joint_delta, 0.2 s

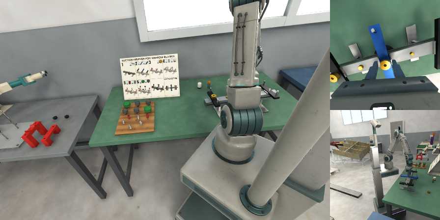R joints 49 24 -29 122 19 38 -37, 175 -397 922, 0 0 -100, -81 -58 0, 40. Torso joints 514. Base. Camera -33 451 1451, 56 -54 -63, -74 -66 -9

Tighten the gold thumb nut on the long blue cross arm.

R556490567500456493281500
